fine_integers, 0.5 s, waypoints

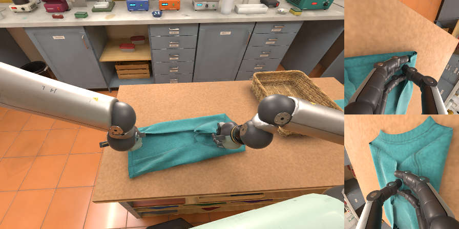R 426 -286 42, 53 -1 -85, -85 1 -53, 0, tips 0 -8 144, 23 -6 143, 0 9 149, -23 -6 143. L 504 52 29, 52 -1 -85, 85 -1 52, 0, tips 0 9 144, 23 5 144, 0 -8 149, -23 6 143. Base. Camera 129 -20 588, 63 -15 -76, -23 -97 0
42591,-28647,4160,-18904,19208,-5517,0,0,-770,14365,2303,-601,14297,0,884,14934,-2303,-601,14310,50355,5227,2937,19215,18932,5297,0,0,901,14386,2303,489,14352,0,-789,14886,-2303,553,14337,0,0,0

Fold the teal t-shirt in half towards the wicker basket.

42599,-28625,4206,-18900,19203,-5516,2709,0,-2315,14550,2303,2116,14710,0,2159,14671,-2303,2074,14723,50309,5204,2989,19217,18928,5300,2738,0,2334,14484,2303,-2093,14648,0,-2136,14666,-2303,-2047,14637,9,1,0
